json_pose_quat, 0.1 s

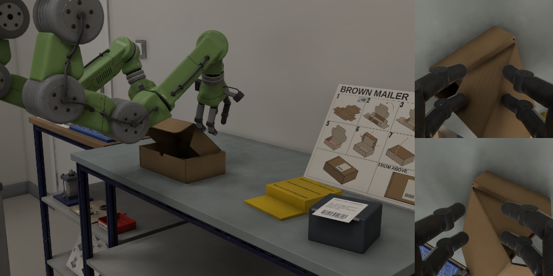R 537 -122 166, 30 34 -89, -87 -28 -40, 37, tips 19 -27 146, 18 26 146, -18 26 147, -18 -26 147. L 518 132 127, 23 -34 -91, 83 -42 36, 36, tips 19 26 146, 18 -26 146, -18 -27 146, -18 28 147. Base. Camera -387 -1193 462, 63 74 -23, 76 -64 -1
{"right": {"position": [0.537, -0.122, 0.166], "rotation": [0.234, -0.800, 0.552, -0.027], "gripper": 0.037, "thumb": [0.019, -0.027, 0.146], "index": [0.018, 0.026, 0.146], "middle": [-0.018, 0.026, 0.147], "ring": [-0.018, -0.026, 0.147]}, "left": {"position": [0.518, 0.132, 0.127], "rotation": [0.207, 0.843, 0.496, 0.013], "gripper": 0.036, "thumb": [0.019, 0.026, 0.146], "index": [0.018, -0.026, 0.146], "middle": [-0.018, -0.027, 0.146], "ring": [-0.018, 0.028, 0.147]}, "base": [0.000, 0.000, 0.000]}

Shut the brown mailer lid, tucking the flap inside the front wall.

{"right": {"position": [0.516, -0.083, 0.188], "rotation": [0.208, -0.767, 0.604, -0.069], "gripper": 0.038, "thumb": [0.019, -0.028, 0.146], "index": [0.018, 0.027, 0.146], "middle": [-0.018, 0.027, 0.146]}, "left": {"position": [0.520, 0.134, 0.127], "rotation": [0.182, 0.870, 0.458, 0.003], "thumb": [0.018, 0.026, 0.147], "middle": [-0.018, -0.025, 0.146], "ring": [-0.018, 0.022, 0.146]}}
